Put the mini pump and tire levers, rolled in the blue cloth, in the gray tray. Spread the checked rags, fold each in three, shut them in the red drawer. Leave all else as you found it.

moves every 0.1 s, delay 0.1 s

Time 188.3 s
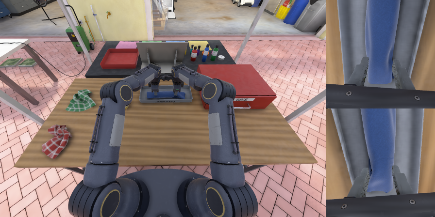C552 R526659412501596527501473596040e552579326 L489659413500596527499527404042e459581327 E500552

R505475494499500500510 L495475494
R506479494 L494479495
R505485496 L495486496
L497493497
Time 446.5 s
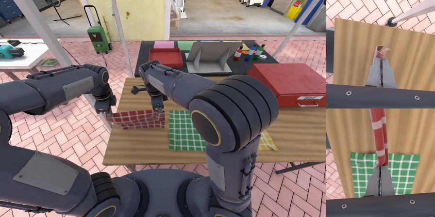C552 R498623340512599500491501600002e526538275 L436623335488599500492499600002e435533264 E500552

hold
hold
hold
hold
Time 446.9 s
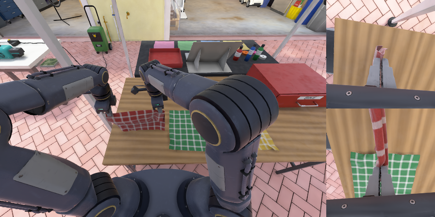C552 R498623340512599500491501600002e526538275 L436623335488599500492499600002e435533264 E500552

hold
hold
hold
hold
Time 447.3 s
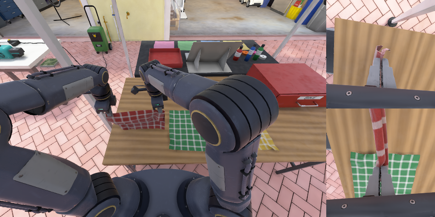C552 R498623340512599500491501600002e526538275 L436623335488599500492499600002e435533264 E500552

hold
hold
hold
hold
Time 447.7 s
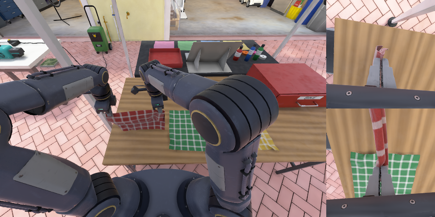C552 R498623340512599500491501600002e526538275 L436623335488599500492499600002e435533264 E500552

hold
hold
hold
hold
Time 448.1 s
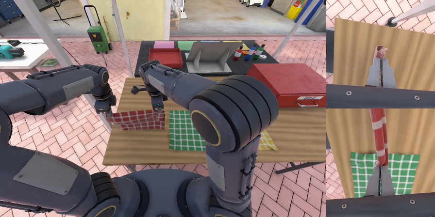C552 R498623340512599500491501600002e526538275 L436623335488599500492499600002e435533264 E500552

hold
hold
hold
hold
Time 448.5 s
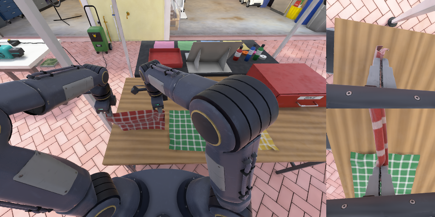C552 R498623340512599500491501600002e526538275 L436623335488599500492499600002e435533264 E500552

hold
R493499497500500499500 L493501497500500499500
R485498495500500498500 L485502495500500498500
R479497494500500496500 L478504494500500497500
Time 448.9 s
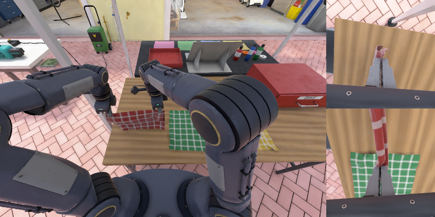C552 R497623340512599500492501600002e525538275 L435623335489599500492499600002e434533263 E500552

R478497494500500495500 L478506494500500497500
R482498495500500495500 L482508495500500496500
R487499496500500496500 L487508496501500496500
R496502498500500497500 L495509498
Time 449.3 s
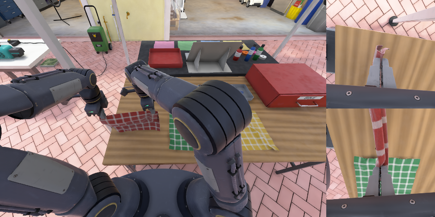C552 R489622338518598500492502600002e519541275 L427626333494600500492500600002e431534262 E500552

R503506500 L502510500500500499500
R508509501 L507510501
R510510502 L509509502
R510508502 L510507502
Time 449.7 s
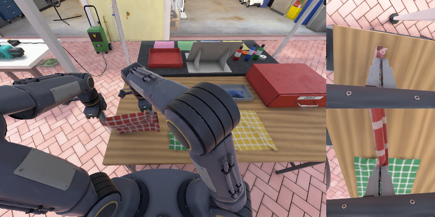C552 R488624338521598500492502600002e517542275 L426630333497600500492500600002e432534264 E500552

R510506503e500501500 L510505502
R511504503 L511504503
R512504503 L512503503
R513502504 L512503504
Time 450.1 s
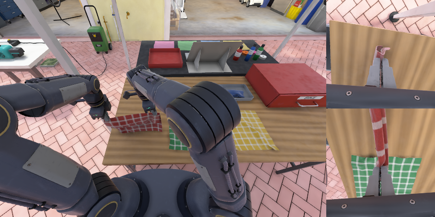C552 R492627339521598499492502600002e517542276 L430632334496600500492500600002e434534267 E500552

R514502504 L513502504
R515502505 L514501505
R515501505 L514501505
R512500504 L512500504
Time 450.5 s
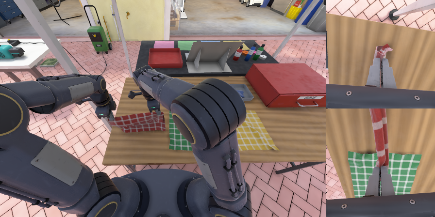C552 R497628341521598499492502600002e519542277 L435634336496600500492500600002e437534270 E500552

R509500503 L509500503
hold
R503499500
hold
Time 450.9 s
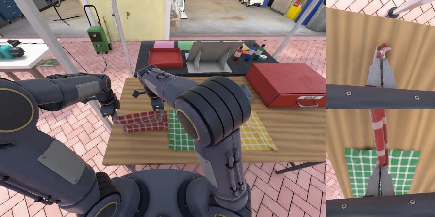C552 R501629343521598500492502600002e521541278 L439634338496600500492500600002e439534272 E500552

hold
hold
hold
R501502502 L501500502
R501505505501501501500 L501501505500500501500
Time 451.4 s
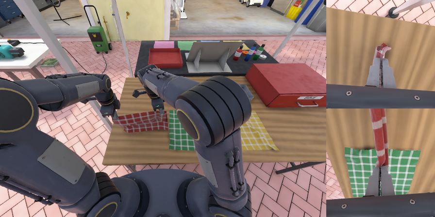C552 R501628343521598500492502600002e521541278 L439634338497600500492500600002e439534271 E500552

R501508508501501502500 L501503508
R500510510500500503500 L501505510500500502500
R500511512500500504500 L501506511
R500511512 L500506512
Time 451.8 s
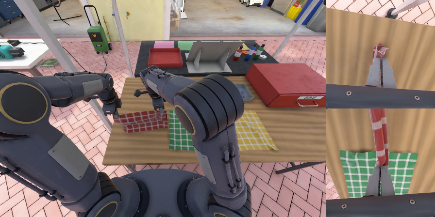C552 R501632347518598500492502600002e520543281 L439636342495600500492500600002e441534275 E500552

R500510511501500503500 L500506511501500501500
R500510511 L500507511
R500511512500500503500 L500507512
R499511511 L499507511500500501500
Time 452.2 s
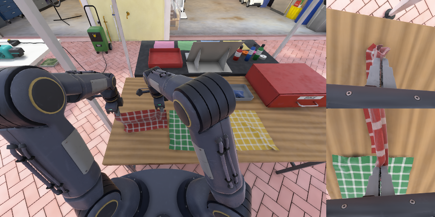C552 R501637352514599500492501600002e520545286 L439639347494600500492499600002e445536281 E500552

R499511511500500502500 L499507511500500502500
R499511511501500502500 L499508511
R499511511501500502500e495508510 L499508511
R499511511500500502500e495509511 L498508511
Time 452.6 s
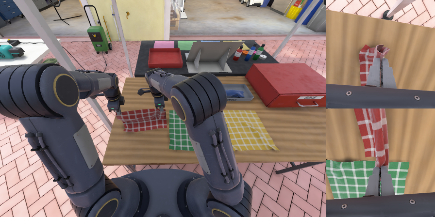C552 R500642357511599500492501600002e519548291 L438642352492600500492499600002e447538287 E500552

R499511511500500502500 L498509511
R498511511501500502500 L499510511
R499511511501500502500 L499510511
R498510510 L498510510
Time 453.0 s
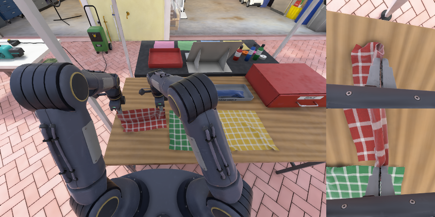C552 R499647362509600500492500600002e518552295 L438647357492600500492499600002e449541293 E500552

R499508508500500501500 L498508508
R499506505500500501500 L499506506501500499500
R500502503
hold
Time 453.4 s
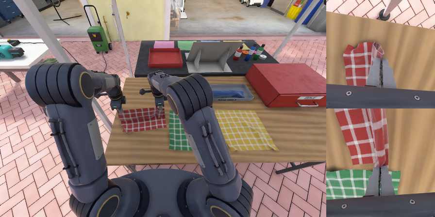C552 R499650365507600500492500600002e518555299 L437650360493600501492499600002e449544297 E500552

hold
hold
R501500499
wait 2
R503501501 L502500501
R505504503500500501500 L505501503499500501500
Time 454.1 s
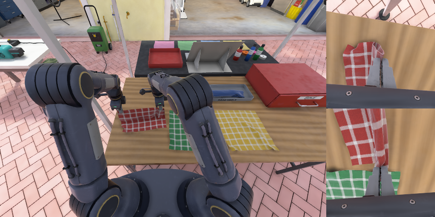C552 R499650365507600500492500600002e518555299 L437650360493600501492499600002e449544297 E500552

R507507504500500502500 L507502504499500502500
R507508503500499503500 L508503504500500503500
R505508500 L506504500
R501507496500500502500 L503505496
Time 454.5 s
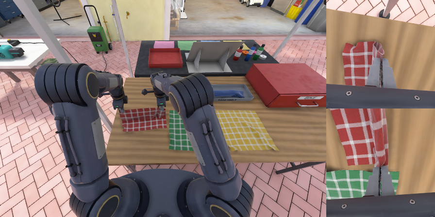C552 R501653367505600500492500600002e519556302 L439651362491600500492500600002e451546299 E500552

R499505490 L499506490500500499500
R498504486 L498506486
R498504484 L498507484500500498500
R499505484 L499507484500500498500
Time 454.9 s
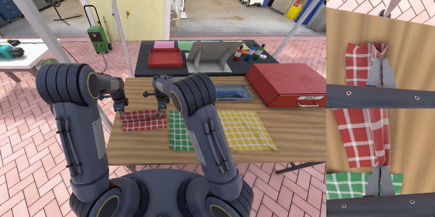C552 R501656364503600500492500600002e520555301 L439654359491600500492499600002e451545299 E500552

R500506485 L499508485
R500507486 L500508487500499499500
R500507487 L500509487500499498500
R501508488 L500510488500500498500
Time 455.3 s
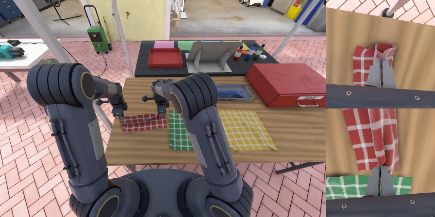C552 R500659358503600500492500600002e520553298 L439658353493600500492500600002e449544297 E500552

R501508488e496500497 L500510488500500498500
R501509489e495500497 L501510488
R501509489e497501498 L501510489500500499500
R501509489500500501500e499501499 L501510489500500498500
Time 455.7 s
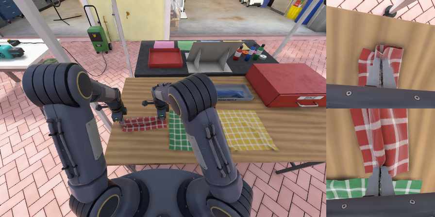C552 R500662354503600500492500600002e518553297 L438662349496600500491500600002e448544297 E500552

R500510489 L501511489
R501510490500500501500 L501510490500500499500
R501511490500500501500 L501511490500500499500
R502512490500500502500 L501511490500500499500
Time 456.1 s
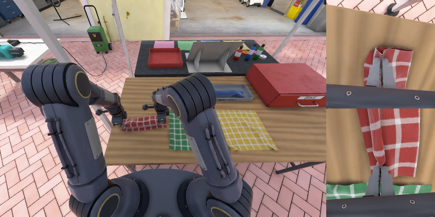C552 R500666350502600500492500600002e518553296 L439666345498600500491500600002e446545298 E500552

R502511492 L501510491500500499500
R502507494 L502507494500500499500
R501504496
L501501498
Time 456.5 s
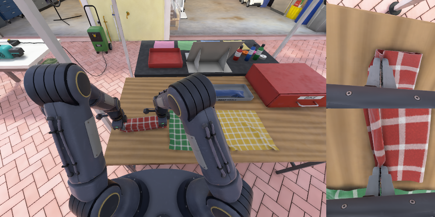C552 R500671346500600500492500600002e518553297 L439671342500600500492500600002e445546300 E500552

hold
hold
R501500498500500501510 L499499497500500500510
R502500496500500501522 L499500495500501500522
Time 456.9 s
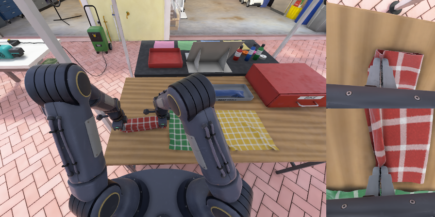C552 R500671346501600500492500600002e518553297 L439671341500600500491500600002e445546300 E500552

R502500493 L499500493
R502501490 L500500491
R502500487 L501499488501500500500
R502498487 L502498486
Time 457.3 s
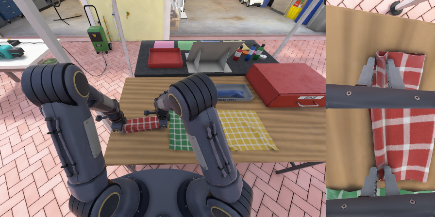C552 R501672344500600500492500600019e519553297 L439671339500600500492500600024e445546299 E500552

R502497489 L502497488
R501496492501500500503 L501496492500500500503
R501492496 L501492496
R500486499500500500503 L500486499500500500503
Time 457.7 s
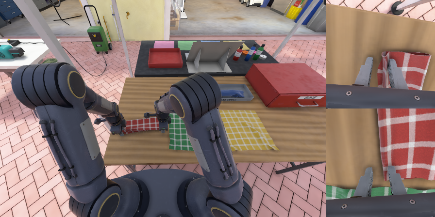C552 R501671340500600500492500600027e519550294 L439671335500600500492500600027e444544296 E500552

R501482501 L500481501
R500481502500500500505 L501480502500500500505
R500481506 L500481506
R499483511500500500505 L499484512500500500505
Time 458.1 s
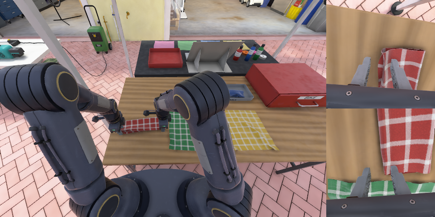C552 R501664340500600500492500600035e521547291 L439664335500600500492500600035e444541291 E500552

R499485520e500502505 L498485520
R498486525e498505509 L499486525
R498489523e498506509 L499489523
R499492517e500506508 L499492517
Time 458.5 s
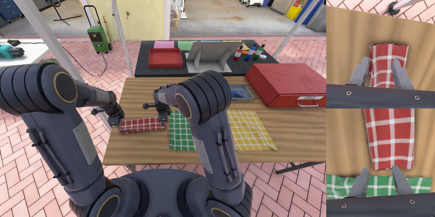C552 R501658348500600500492500600040e522548292 L438658343500600500493500600040e444541291 E500552

R500495509e500504505 L500495509
R500498503500500501503e500501502
Re499501501
R501500499500500500500
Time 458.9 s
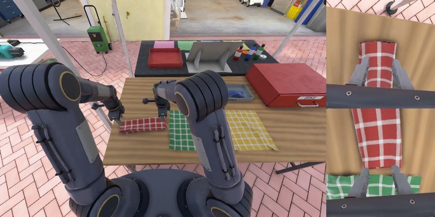C552 R500656352500600500492500600040e522549294 L438656347500600500492500600040e444541292 E500552

hold
hold
hold
B500497500
B500487500
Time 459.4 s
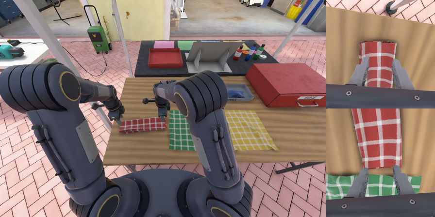C552 R500656352500600500492500600043e521549294 L438656347500600500492500600040e444541292 E500552

R501499499 B500472500
B500458500
B500446501
B501439501
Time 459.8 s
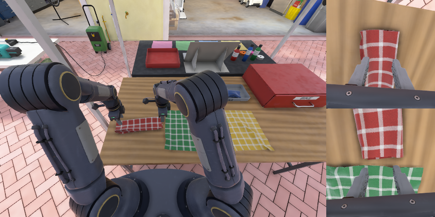C552 R501656352500600500492500600043e523549294 L439656347501600500492500600040e445541292 E500552

B501436501
B500438500
B500441500
B500449500
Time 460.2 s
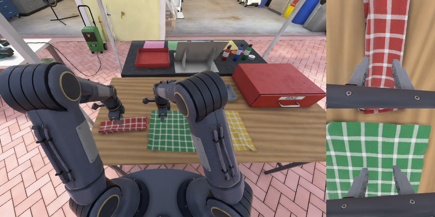C552 R500656352500600500492500600043e521549294 L438656347500600500492500600040e444541292 E500552

B501461500
B500473500
hold
L498500499500500500500
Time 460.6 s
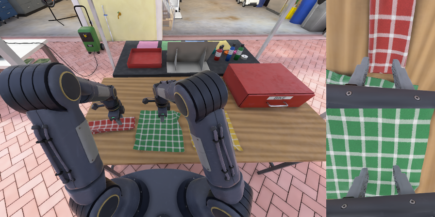C552 R500656352499600500492500600043e520549294 L437656347500600500492500600040e443541292 E500552

hold
hold
hold
hold
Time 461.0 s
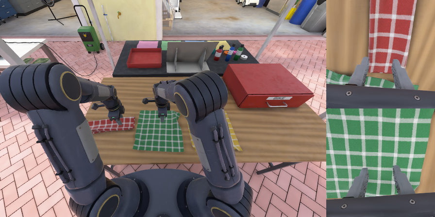C552 R500656352500600500492500600043e522549294 L438656347500600500492500600040e445541292 E500552

hold
hold
R507501493500501500500 L508501495500501500500
R515504486500502500500 L516504491500502500500
R524506479500503500500 L525506486500503500500
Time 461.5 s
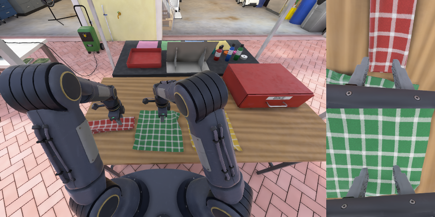C552 R501656352500600500492500600043e522549294 L439656347500600500493500600040e445541292 E500552

R528507475500504500500 L529507483500504500500
R531508472500505500500 L532508482500505500500
R532509471500505500500 L533509482500505500500
R531509472500505500500 L532509482500504500500
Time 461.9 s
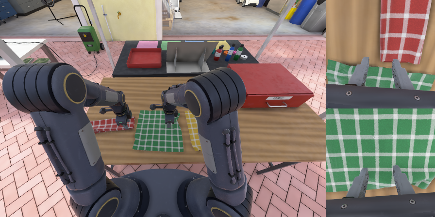C552 R512660342500600500498500600043e527544290 L450660341500600500498500600040e449540291 E500552

R530509473500505499500 L531509482500504500500
R524507477 L525506486500504500500
R518504483500502500500e505496495 L519504490
R509502492e501498498 L509502494
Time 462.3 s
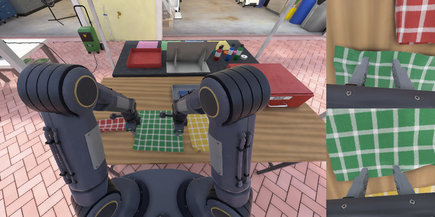C552 R523663331500600500504500600043e533541287 L462663334500600500504500600040e455540290 E500552

R503500497e499500499 L503501497
Re499501500
hold
hold
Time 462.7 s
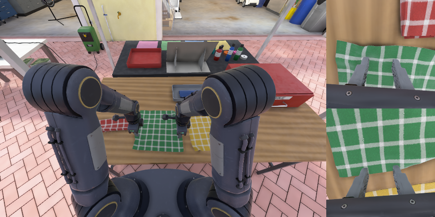C552 R525664329500600500505500600043e533540286 L464664333500600500505500600040e457540290 E500552

hold
hold
R499499499 L499499500
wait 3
R501503500 L500503499
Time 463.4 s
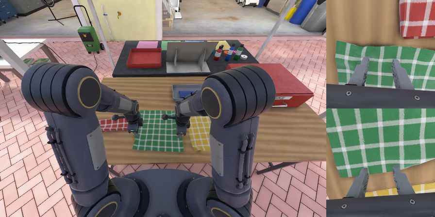C552 R525664329500600500505500600043e533540286 L464664333500600500505500600040e457540290 E500552

R501507500 L500506499500501500500
R500511499 L501510499
R500513499 L501513498
R501514499500501499500 L501514498
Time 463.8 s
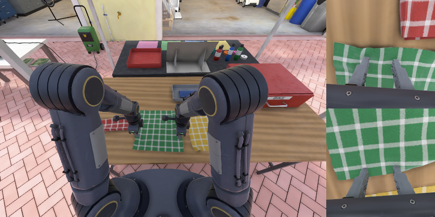C552 R525667330500600500505500600043e533542288 L464667333500600500506500600040e457541292 E500552

R501513499 L501514499
R500511499 L500511499
R500507499 L500507499
R500504499 L500503499
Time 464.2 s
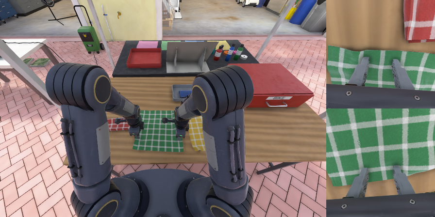C552 R525672330501600500506500600043e530545292 L464672333500600500506500600040e459544296 E500552

hold
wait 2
L500500499
R500501500 L500502499
R500502500 L500503499
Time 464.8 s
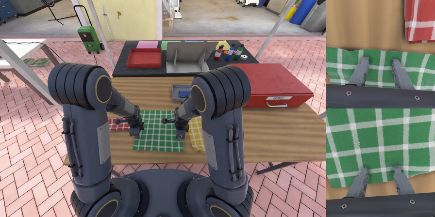C552 R525673330501600500506500600043e530545293 L464673333500600500506500600040e459545297 E500552

R500503499 L501503499
R500504499500500500497
L500503499
R500503499
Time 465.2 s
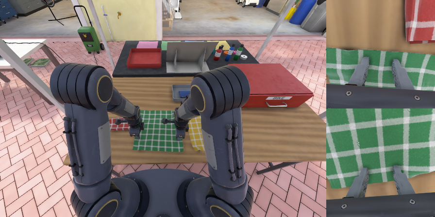C552 R525674330501600500506500600043e530546294 L464674333500600500506500600040e459545298 E500552

R500502499500500501508
R500502499500500501492 L500503499500500500497
L500503499500500500497
R500503499 L500502499
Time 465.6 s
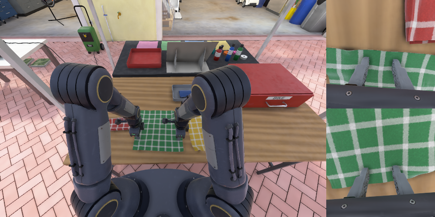C552 R525674330500600500506500600041e530546294 L464674333500600500506500600040e459545298 E500552

hold
R500502499500500500506
L500503499
hold
hold
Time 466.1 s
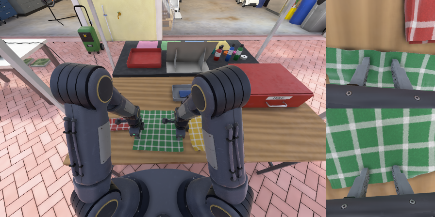C552 R525673330500600500506500600041e530545294 L464674333500600500506500600038e459545298 E500552

L500502499
hold
R501503499500500500495 L500502499500500500494
L500503499
R500502499
hold
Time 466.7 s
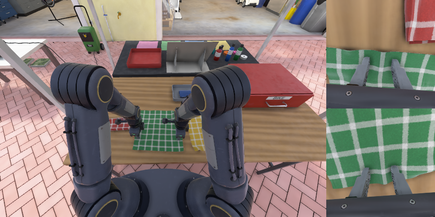C552 R525674330500600500506500600037e530546294 L464674333500600500506500600034e460545298 E500552

L500502499
R501503499
R501503499500500500496 L500503499500500499497
hold
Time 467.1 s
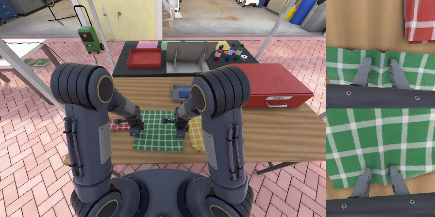C552 R525674330500600500506500600029e530546294 L464674333500600500506500600029e460545298 E500552

R500502499
hold
R500503499500500500495 L500502499500500500494
hold
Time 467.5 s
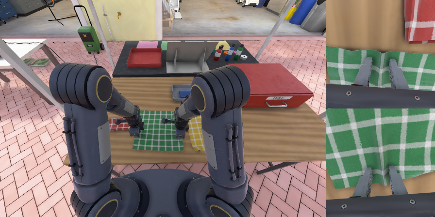C552 R525674330500600500506500600024e530546294 L464674333500600500506500600024e459545298 E500552

hold
L500503499
R500502499500500500496 L500503498500500500497
hold
R500503499
